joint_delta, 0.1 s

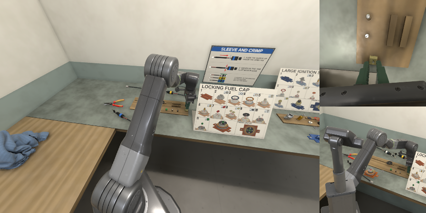R joints 60 56 55 0 69 64, 325 -595 51, 0 1 -100, 83 -56 -1, 16. Torso joints 395. Camera -101 -52 643, 61 -43 -67, -58 -82 0

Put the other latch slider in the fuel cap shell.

R501504506498484500500
